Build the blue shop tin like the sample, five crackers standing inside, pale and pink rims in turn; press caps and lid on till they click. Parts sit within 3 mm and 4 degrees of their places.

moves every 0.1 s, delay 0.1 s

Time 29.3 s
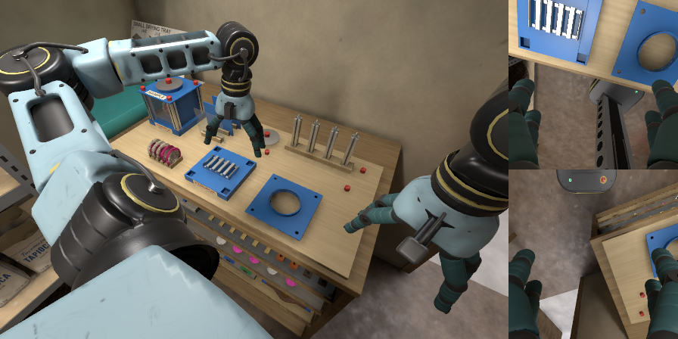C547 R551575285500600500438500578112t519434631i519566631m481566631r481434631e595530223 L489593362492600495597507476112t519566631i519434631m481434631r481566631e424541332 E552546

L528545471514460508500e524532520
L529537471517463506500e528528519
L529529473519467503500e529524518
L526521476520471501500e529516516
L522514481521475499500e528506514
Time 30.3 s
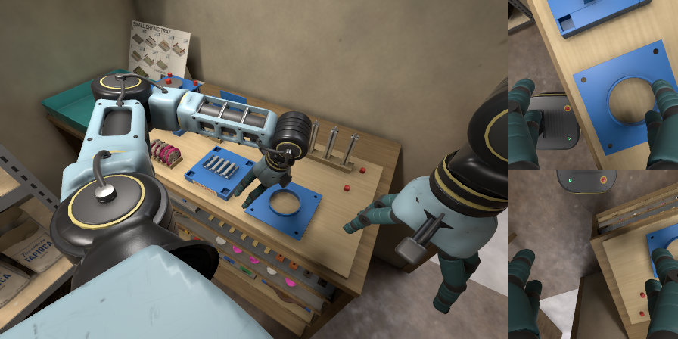C547 R551576285500600500438500578112t519434631i519566631m481566631r481434631e595530223 L507616347479595525580502560112t519566631i519434631m481434631r481566631e443553344 E552546

hold
hold
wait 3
L500499497
hold
hold
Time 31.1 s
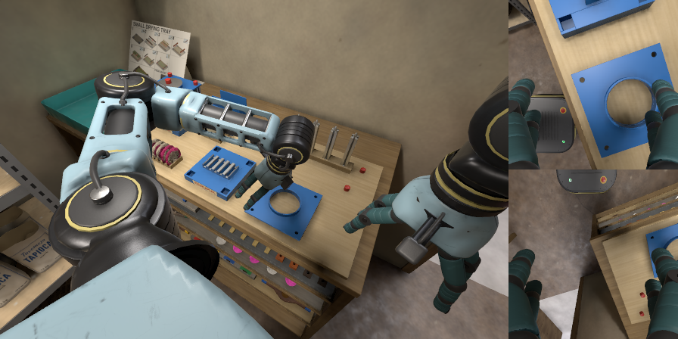C547 R551576285500600500438500578112t519434631i519566631m481566631r481434631e595530223 L507616346479594527579500562112t519566631i519434631m481434631r481566631e444553344 E552546

hold
hold
R502499500502500499500
R513499507508502497500
R534497520519504492500e510497482
R561491533532505486500e517494466
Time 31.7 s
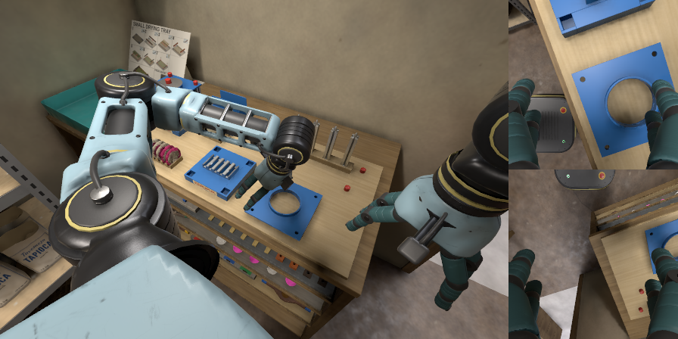C547 R555575288503600507439496579112t519434631i519566631m481566631r481434631e596530221 L507616346479594527579500562112t519566631i519434631m481434631r481566631e444553344 E552546

R584479540544503479500e521491450
R597462538551499472500e522492438
R596446528552493467500e519494431
R581437515548489465500e514497431
R560439503539488467500e509499438
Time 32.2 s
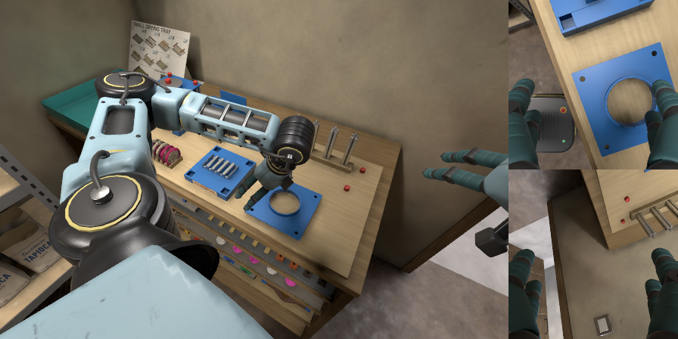C547 R587563303530574560433472569112t519434631i519566631m481566631r481434631e603528204 L507616346479594527579500562112t519566631i519434631m481434631r481566631e444553344 E552546

R538451496528489473500e505502452
R520468494517493482500e502502470
R508484496509496491500
hold
hold
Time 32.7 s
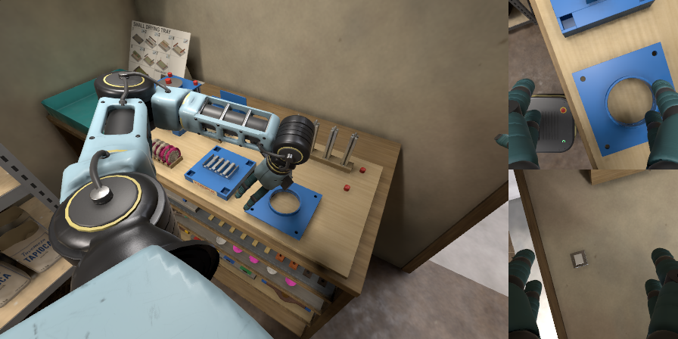C547 R600547303539541582418474551112t519434631i519566631m481566631r481434631e605527186 L507616346479594527579500562112t519566631i519434631m481434631r481566631e444553345 E552546

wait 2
R500499498
hold
R500498499500500499500
R500494504502498497500
R501485513506494493500
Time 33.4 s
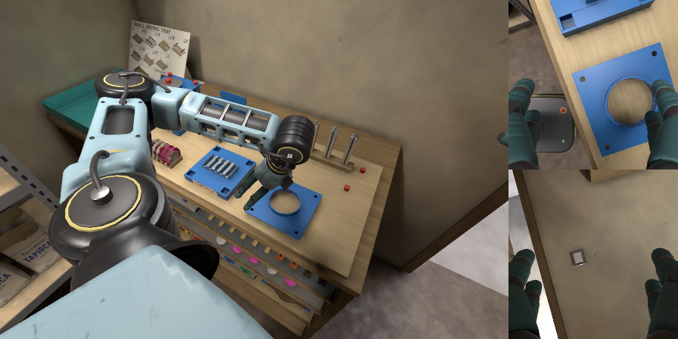C547 R600547303539540583418475551112t519434631i519566631m481566631r481434631e605528185 L507616346479594527579500562112t519566631i519434631m481434631r481566631e444553344 E552546

R502473525511489487500
R502461535515484479500
R499452543518479470500e500502520 L500499499
R493447546519474460500e500503523
R484449546519470451500e499504527
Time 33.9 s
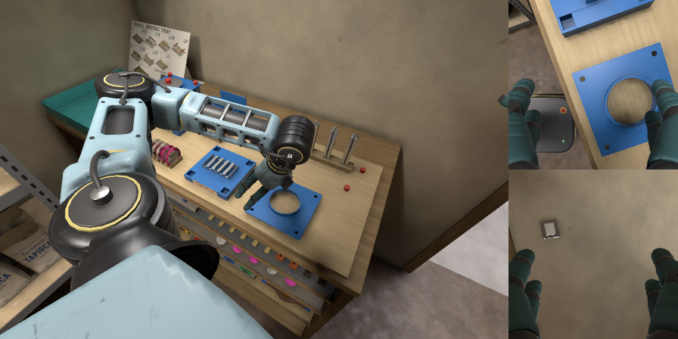C547 R601533316529517594405490531112t519434631i519566631m481566631r481434631e605528190 L507616346479594527579500562112t519566631i519434631m481434631r481566631e444553344 E552546

R476461543516466442500
R470482538511464433500
R469511531504463427500
R475544524495463423500e496516535
R489575515486464421500e494517536
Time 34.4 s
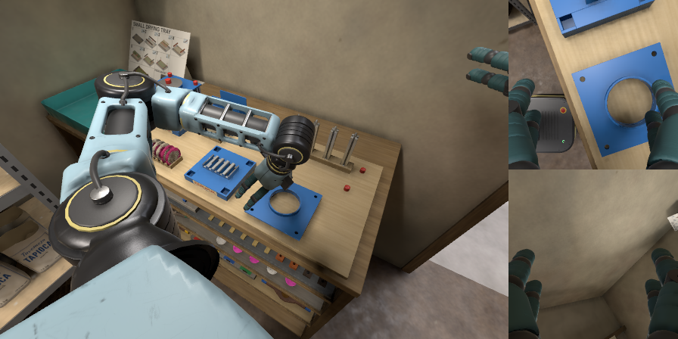C547 R589525334478498598434574486112t519434631i519566631m481566631r481434631e604531204 L507616346479594527579500562112t519566631i519434631m481434631r481566631e444553344 E552546

R510602504476467422500e493519536
R534617489467471427500e491517534
R555618473460475433500e490516532
R569609458454480441500e488514531
R575592446452485450500e487511529
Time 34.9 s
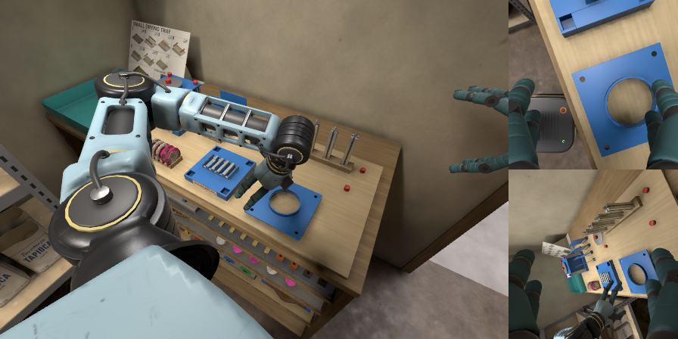C547 R598565332469560574527580447112t519434631i519566631m481566631r481434631e602537214 L507616346479594527579500562112t519566631i519434631m481434631r481566631e444553344 E552546

R573571438453490459500e488510526
R565551437456494467500e488509521
R553533443462497475500e489510519
R539519453470499482500e491508517
R524510467480500489500
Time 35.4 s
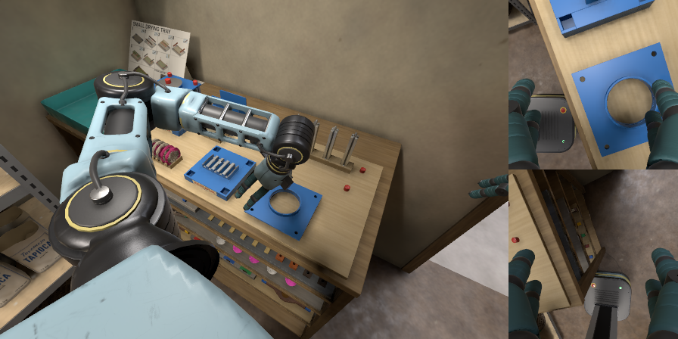C547 R627593307505598518562511422112t519434631i519566631m481566631r481434631e597543224 L507616346479594527579500562112t519566631i519434631m481434631r481566631e444553344 E552546

R512504481489501494500
hold
hold
hold
hold
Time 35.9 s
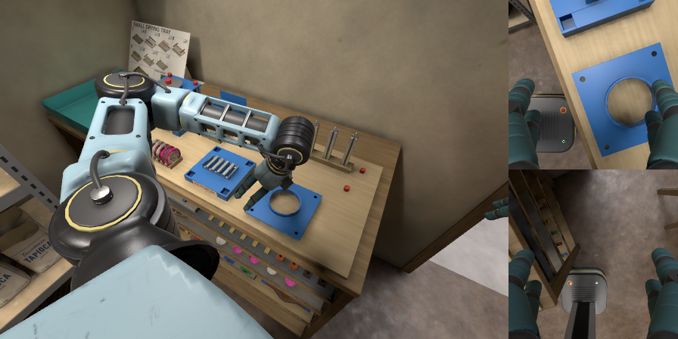C547 R630594302511599509562500421112t519434631i519566631m481566631r481434631e597543225 L507616346479594527579500562112t519566631i519434631m481434631r481566631e444553344 E552546

hold
hold
R499499497
hold
R499499496
R499499497
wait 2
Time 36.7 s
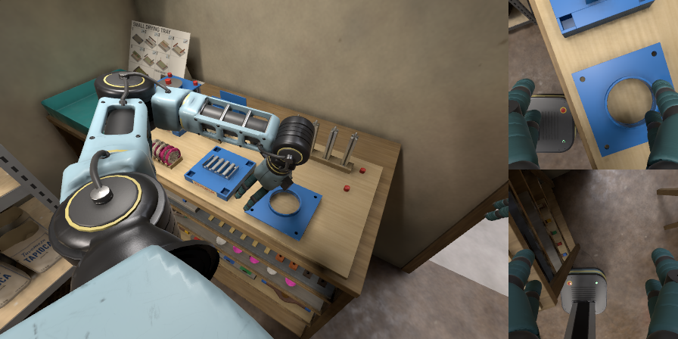C547 R630594302511599509562500421112t519434631i519566631m481566631r481434631e597543225 L507616346479594527579500562112t519566631i519434631m481434631r481566631e444553344 E552546

B500502501
B501507504
B502515508
B503524512
B504533516
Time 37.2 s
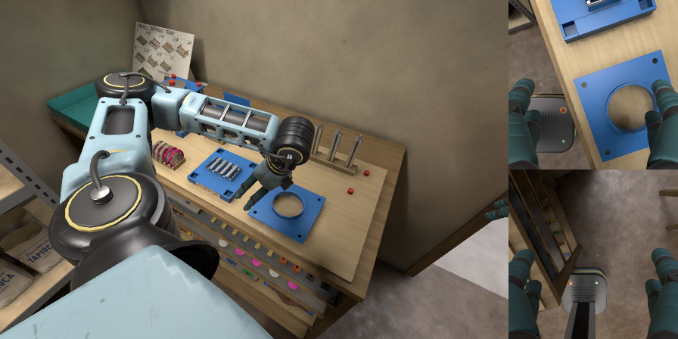C547 R630594302510599509562501421112t519434631i519566631m481566631r481434631e596543226 L506616347478594527579500562112t519566631i519434631m481434631r481566631e443553346 E552546

B506540521
B506547524
B507552527
B507557529
B507560532
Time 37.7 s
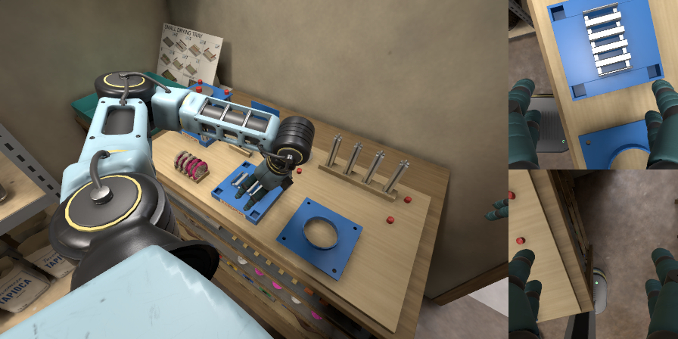C547 R630594302511599509562500421112t519434631i519566631m481566631r481434631e597543225 L506616346478594527579500562112t519566631i519434631m481434631r481566631e443553344 E552546

B507563533
B507564533
B507564532
B507562532
B507559531
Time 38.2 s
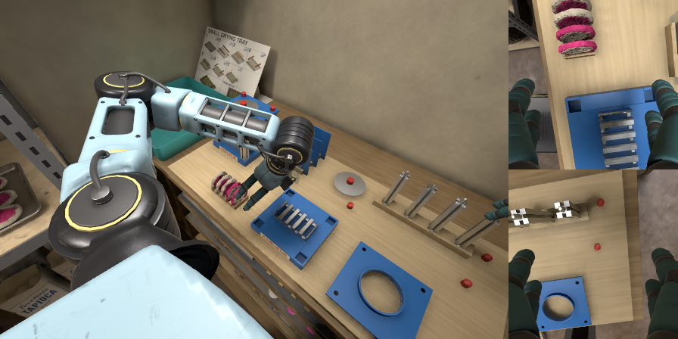C547 R630594301511599508562500421112t519434631i519566631m481566631r481434631e599543220 L507616346479594527579500562112t519566631i519434631m481434631r481566631e447553341 E552546

B507555529
B506550526
B506544522
B505537519
B504529515
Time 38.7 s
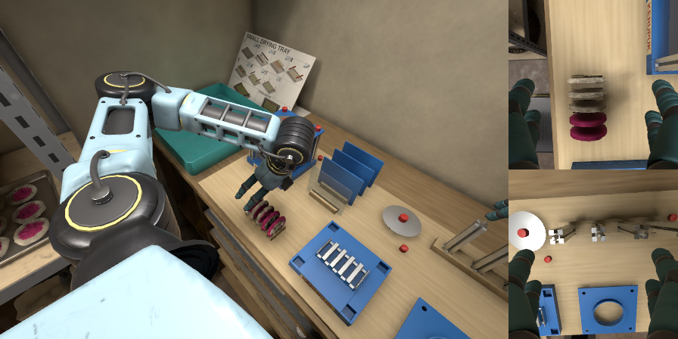C547 R630594301511599508562500421112t519434631i519566631m481566631r481434631e599543221 L507616346479594527579500562112t519566631i519434631m481434631r481566631e446553342 E552546

B503521511
B502512506
hold
hold
hold
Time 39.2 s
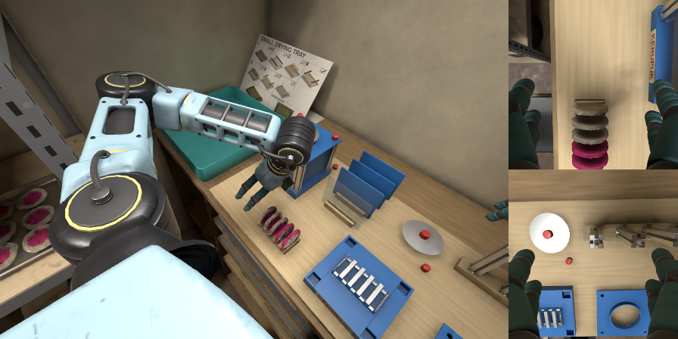C547 R631594301511599508562500421112t519434631i519566631m481566631r481434631e598543223 L507616345479594527579500562112t519566631i519434631m481434631r481566631e445553343 E552546

hold
hold
hold
E487502
E460507
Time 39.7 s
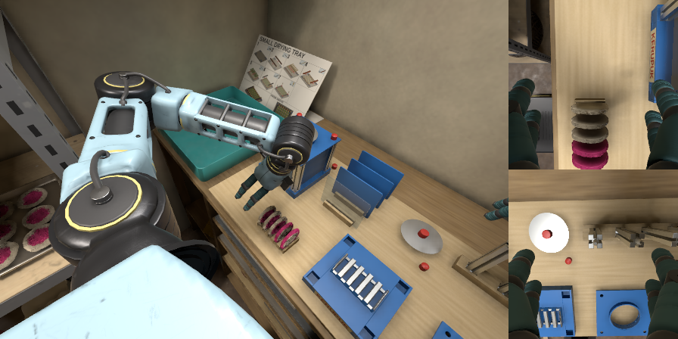C547 R630594302511599509562500421112t519434631i519566631m481566631r481434631e597543225 L507616346479594527579500562112t519566631i519434631m481434631r481566631e444553344 E552546

E425513
E394518
E376521
E376521
E393519
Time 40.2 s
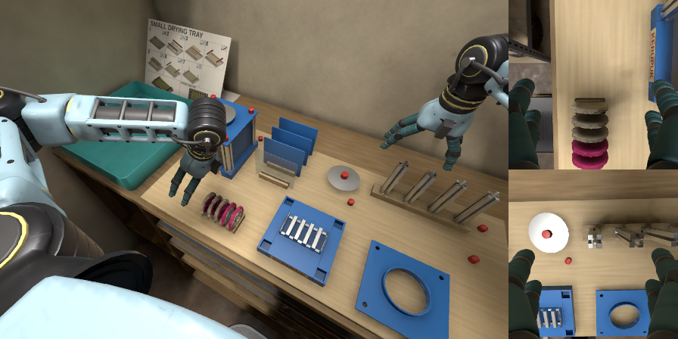C551 R587592352506599512590500456112t519434631i519566631m481566631r481434631e590542268 L456615339469594515544500590112t519566631i519434631m481434631r481566631e400552310 E526551

E425513
hold
hold
hold
hold
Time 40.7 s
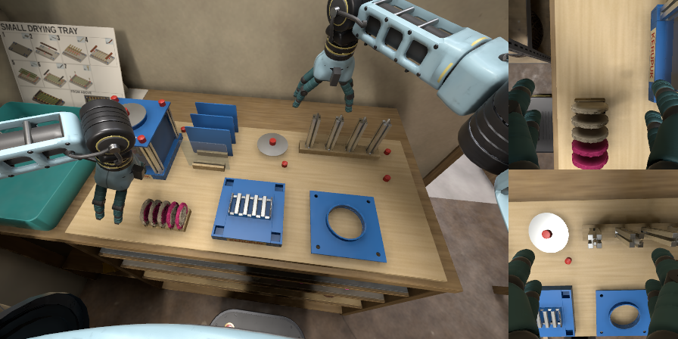C554 R544591374502599514599500487112t519434631i519566631m481566631r481434631e574541296 L424614320466594504513500599112t519566631i519434631m481434631r481566631e381551274 E507554

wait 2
R502501498t500501500i500499500m500499500r500501500 L501501498t500499500i500501500m500501500r500499500
R502509497500499500500t500512500i500488500m500488500r500512500 L503509496t500488500i500512500m500512500r500488500
R502518496 L504518494500499500500
R501524496t500511500i500489500m500489500r500511500 L504525493t500489500i500511500m500511500r500489500
R501525497501499500500t500511499i500490499m500490499r500510499 L503526495500499499500t500496500i500507501m500507501r500493501
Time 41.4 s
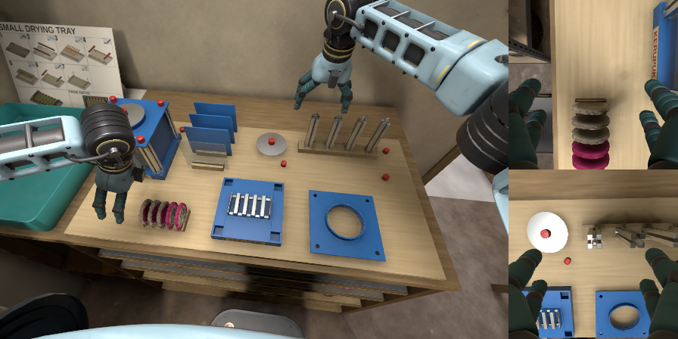C554 R544595374502599514599500488094t519445631i519556632m481556632r481444632e575543296 L425617319466594504512500599095t519555631i519444631m481444631r481556631e381552275 E507554

R501518498t500511500i500489500m500489500r500511500 L502519496t500480501i500531500m500531500r500469500
Rt500511500i500489500m500489500r500511500 Lt500494501i500510501m500510501r500490501
R501503498500500500500t500512500i500488500m500488500r500512500 Lt500478498i500531495m500531495r500468495
Rt500512500i500489500m500489500r500511500 Lt500509498i500486498m500486498r500514498
Rt500506500i500489500m500489500r500511500 Lt500511499
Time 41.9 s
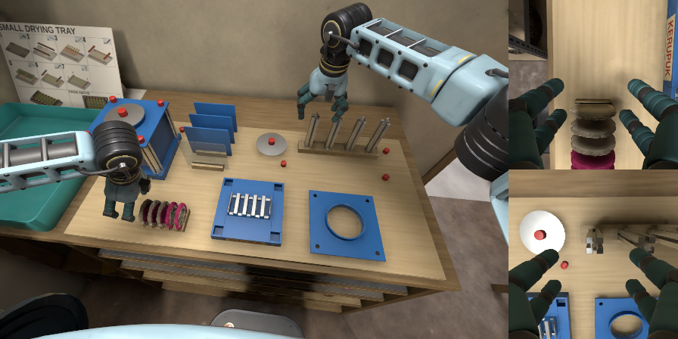C554 R544600374502599514599500489066t519460631i519542631m481542631r481458631e576545296 L425623318467594504512500599058t519540632i519466632m481466632r481534632e381553275 E507554

Rt500505500i500495500m500495500r500505500
Rt500503500i500495500m500495500r500505500
Rt500506499i500492499m500492499r500508499
Rt500501500i500497500m500497500r500503500
hold
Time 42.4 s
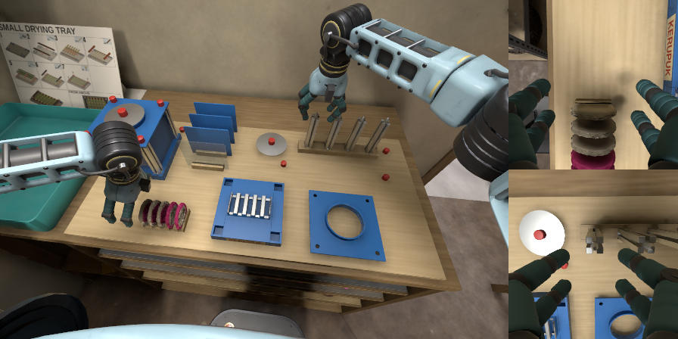C554 R544601374502599514599500488045t519470631i519531631m481531631r481469631e576545296 L425623318467594504512500599084t519550631i519450631m481450631r481550631e381553275 E507554

Rt500499500i500501500m500501500r500499500 L501505499
L503515499501500501500
L504523499
L504527499
L502523499
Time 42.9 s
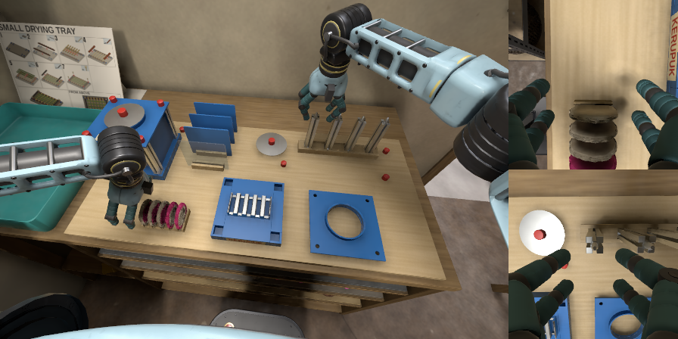C554 R544601374502599514599500488043t519470631i519530631m481530631r481470631e576545296 L426627318466594504512500599085t519550631i519449631m481449631r481551631e382554276 E507554

L501515499
R501499498 L501506499500500500500
hold
hold
hold
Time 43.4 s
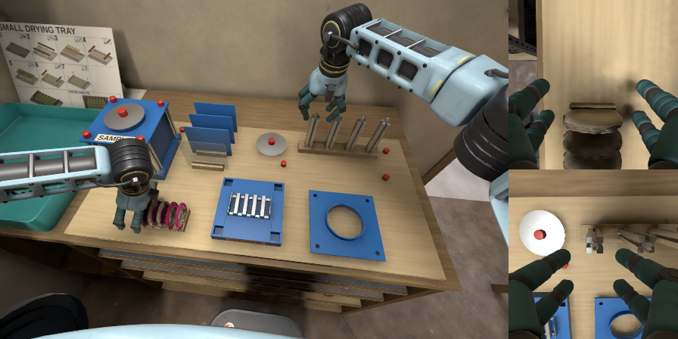C554 R544601374502599514599500488043t519470631i519530631m481530631r481470631e576545296 L426633318466594504512500599085t519550631i519449631m481449631r481551631e383556278 E507554

L501500498t500489500i500512500m500512500r500488500
Lt500498500i500505501m500505501r500495501
L500501498t500496500i500508501m500508501r500492501
L500500499t500496500i500504500m500504500r500495500
Lt500496499r500496499
L501499499t500496499i500503499m500503499r500497499
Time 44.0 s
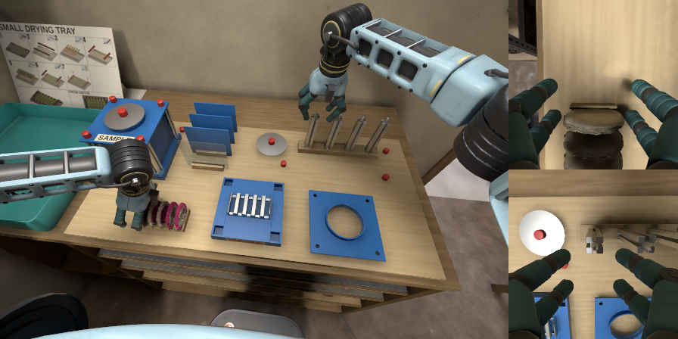C554 R544601374502599514599500488043t519470631i519530631m481530631r481470631e576545296 L426634318466594504512500599070t519544631i519457632m481457632r481542632e383556278 E507554

Lt500499500
L501497499t500497500i500505500m500506500r500494500
L501488499
L501475499t500495500i500507500m500509500r500491500
L504456499t500500501i500498500m500502500r500499500
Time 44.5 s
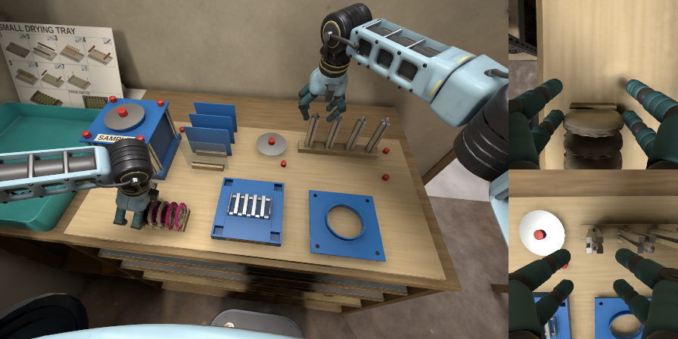C554 R544601374502599514599500488043t519470631i519530631m481530631r481470631e576545296 L426632318466594504512500599059t519539631i519463631m481460631r481540631e383555277 E507554

L510441499t500501500i500497500r500499500
L523432499e505482513
L538432500r500497500
L557445501m500503500
L572463502e547485560
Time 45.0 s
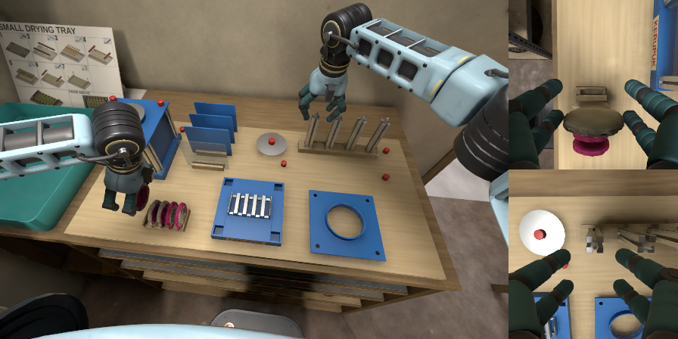C554 R544600374502599514599500488043t519470631i519530631m481530631r481470631e576545296 L432611318466594505512499599061t519539631i519462631m481459631r481541631e384550280 E507554

L583484502499500500500r500496500e560484564
L587499502m500504500e573481561
L588509501e578488553
L588514500r500496500e584491544
L588516500m500505499r500495500e586494534
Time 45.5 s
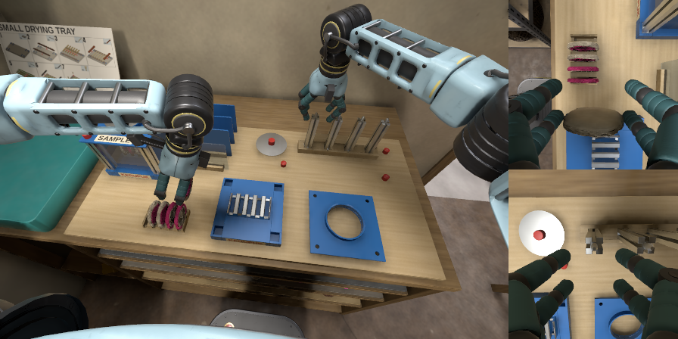C554 R544601373502599514599500488043t519470631i519530631m481530631r481470631e576545296 L462604319465594504512500599061t519539631i519461631m481460631r481541631e407544303 E507554

L588518501e586498524
L584518501e582506515
L576518501m500505500r500494500
L557521500
L536524499
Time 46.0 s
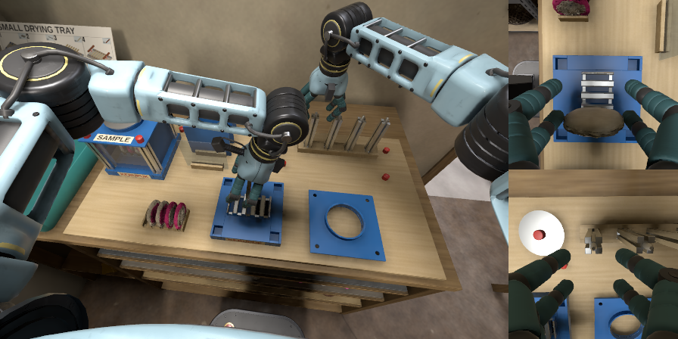C554 R544600373502599514599500488043t519470631i519530631m481530631r481470631e575544296 L496610320465593503511501599061t519539631i519461631m481460631r481540631e440544313 E507554

L517519499m500506500r500494500
hold
Lr500494500
hold
Lm500507500r500493500
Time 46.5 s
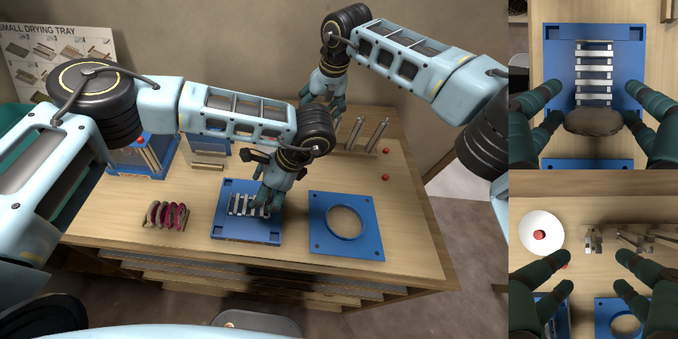C554 R544601373502599514599500488043t519470631i519530631m481530631r481470631e576545296 L505617320466594504512500599061t519539631i519461631m481460631r481540631e450548313 E507554

L500500499
L500505499
L499512499
L498519500r500493499
L498522500m500507500
L499523500m500508500r500492499
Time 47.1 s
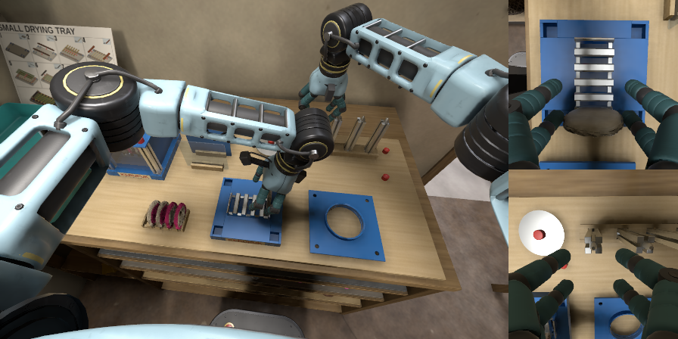C554 R544601373502599514599500488043t519470631i519530631m481530631r481470631e575545296 L505620321466594504512500599061t519539631i519461631m481460631r481540631e450550313 E507554

L499522499
L500518499
hold
Lm500509500
hold
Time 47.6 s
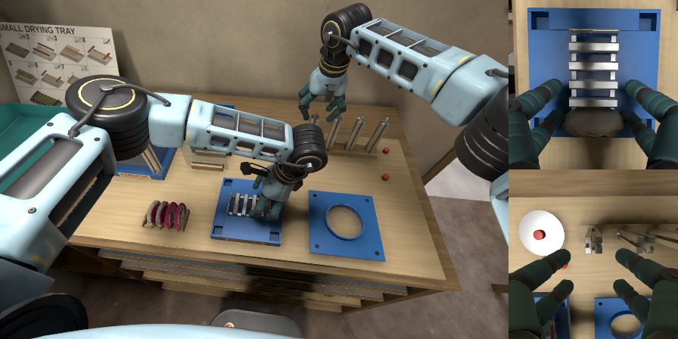C554 R544601373502599514599500488043t519470631i519530631m481530631r481470631e575545296 L505628321466594504512500599061t519539631i519461631m481460631r481539631e451554312 E507554

Lr500492500
hold
Lt500506500i500494500m500503501r500498501
Lt500512500i500487500m500495501r500506501
Lm500493501r500508501
Lm500492501r500509501
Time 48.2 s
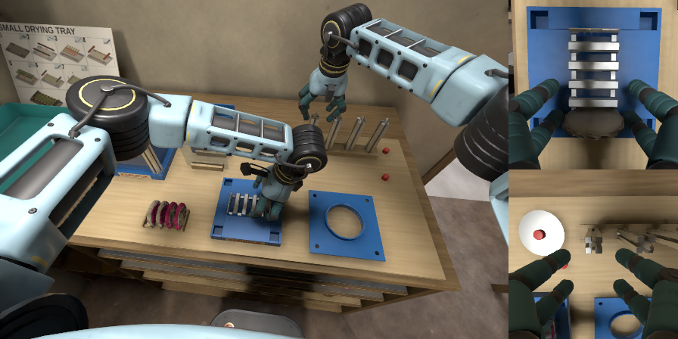C554 R544601373502599514599500488043t519470631i519530631m481530631r481470631e575545296 L505628321466594504512500599072t519545631i519456631m481459632r481541631e451554312 E507554

Lm500493499r500507499
Li500499500m500495499
hold
L499497499
L499494499
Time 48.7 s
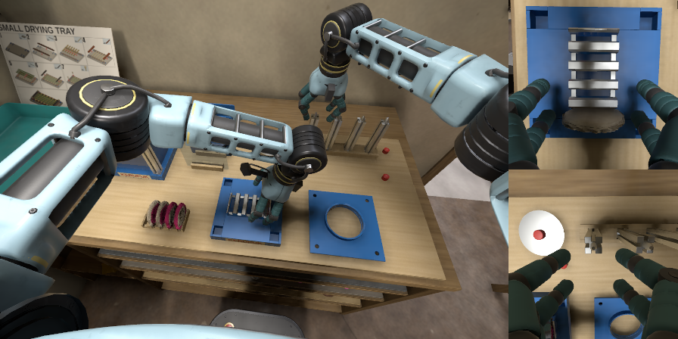C554 R544601373502599514599500488043t519470631i519530631m481530631r481470631e575545296 L505628321466594504512500599085t519551631i519449631m481450632r481550631e451554312 E507554

L499485499
L495477499
L480471498
L462471497
L441479496
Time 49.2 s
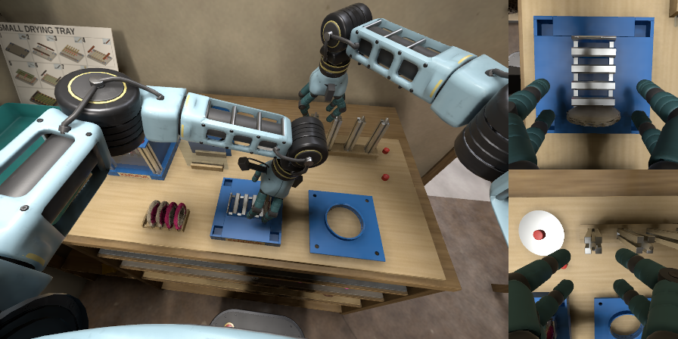C554 R544601373502599514599500488043t519470631i519530631m481530631r481470631e575545296 L503622321466594504512500599085t519551631i519449631m481449631r481551631e448551313 E507554

L426489496
L418497495
L415500494
L415500493
L415501493
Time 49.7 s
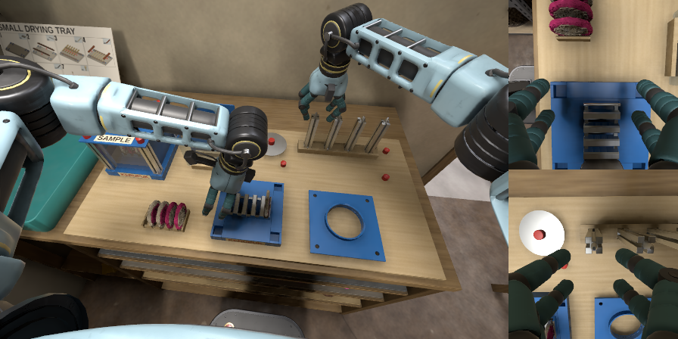C554 R544601373502599514599500488043t519470631i519530631m481530631r481470631e576545296 L476617320467594505512499599085t519551631i519449631m481449631r481551631e421546310 E507554

L415502493e429498453
L417506494e434500447
L426516494
L439527495
L458535495
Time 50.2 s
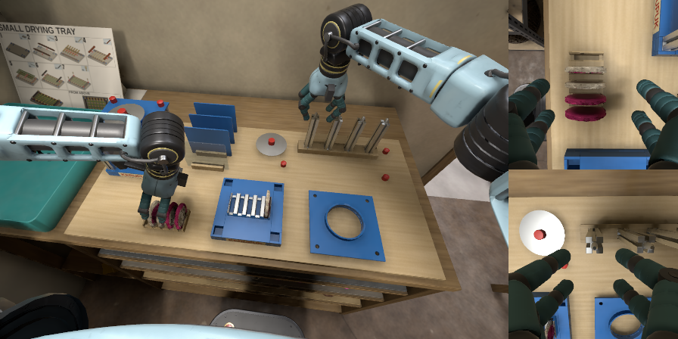C554 R544601373502599514599500488043t519470631i519530631m481530631r481470631e576545296 L443620318467594504512500599085t519551631i519449631m481449631r481551631e392546291 E507554

L475536497
L488531498
L495524499
L498515498
hold
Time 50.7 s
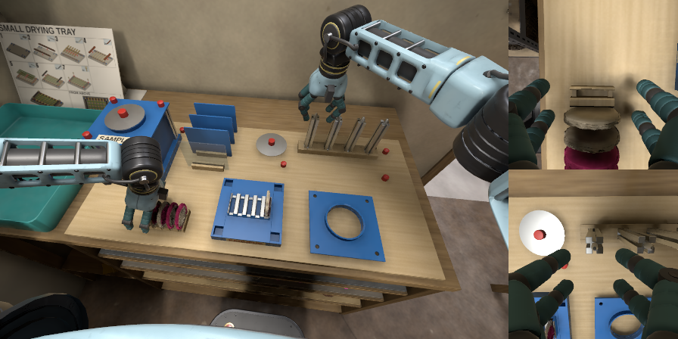C554 R544601374502599514599500488043t519470631i519530631m481530631r481470631e576545296 L432633317466594504512500599085t519551631i519449631m481449631r481551631e387551285 E507554

hold
L501500499
hold
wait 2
L502498498
L503497498501500500500
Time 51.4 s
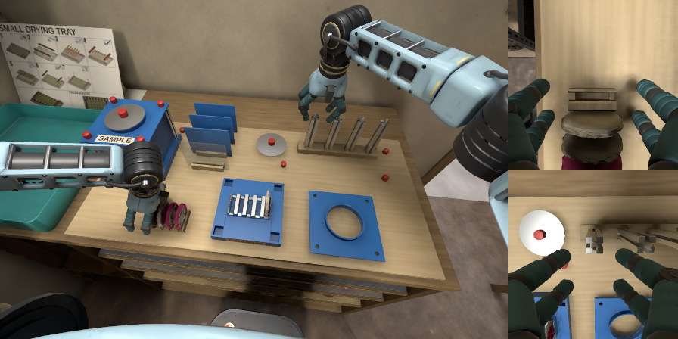C554 R544601374502599514599500488043t519470631i519530631m481530631r481470631e576545296 L431635317466594504512500599085t519551631i519449631m481449631r481551631e387551285 E507554

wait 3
L501499499
hold
hold
L500500499t500488500i500511500m500511500r500488500
L498501499499500500500
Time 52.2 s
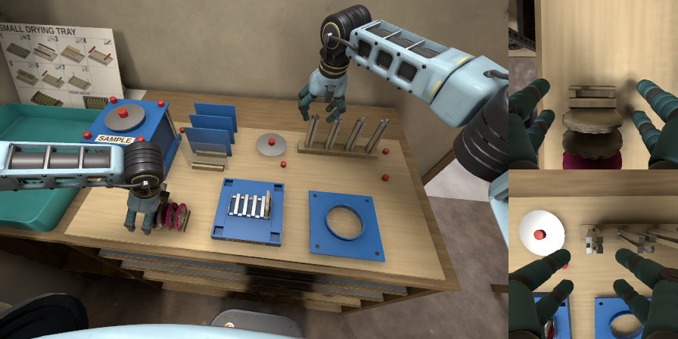C554 R544601374502599514599500488043t519470631i519530631m481530631r481470631e576545296 L432634317466594505512499599085t519551631i519449631m481449631r481551631e387551285 E507554

Lt500499500i500500499m500500499r500498500
L499501499t500496500i500506500m500506500r500493500
Lt500498500i500504500m500504500r500497500
Lt500496500r500495500
Lt500496500i500506500m500506500r500493500
